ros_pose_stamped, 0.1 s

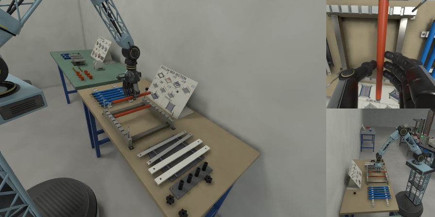R 620 -231 1015, -3 -8 -100, 36 93 -8, 16, tips 0 -21 175, 30 18 178, 0 18 177, -30 18 177. Base. Camera -107 -816 1519, 76 37 -53, 49 -87 10
pose: {position: {x: 0.6201, y: -0.2307, z: 1.0151}, orientation: {x: -0.183, y: -0.982, z: 0.041, w: 0.010}}
gripper: {position: 0.0156}
thumb: {thumb_x: 0.0000, thumb_y: -0.0213, thumb_z: 0.1754}
index: {index_x: 0.0303, index_y: 0.0176, index_z: 0.1778}
middle: {middle_x: 0.0000, middle_y: 0.0176, middle_z: 0.1775}
ring: {ring_x: -0.0303, ring_y: 0.0175, ring_z: 0.1775}
base: {forward: 0.0000, left: 0.0000, turn_left: 0.000}

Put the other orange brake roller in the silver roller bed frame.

pose: {position: {x: 0.5985, y: -0.2821, z: 1.0049}, orientation: {x: -0.184, y: -0.983, z: 0.020, w: 0.006}}
gripper: {position: 0.0007}
thumb: {thumb_x: 0.0000, thumb_y: -0.0076, thumb_z: 0.1707}
index: {index_x: 0.0303, index_y: 0.0105, index_z: 0.1751}
middle: {middle_x: 0.0000, middle_y: 0.0106, middle_z: 0.1748}
ring: {ring_x: -0.0303, ring_y: 0.0106, ring_z: 0.1749}
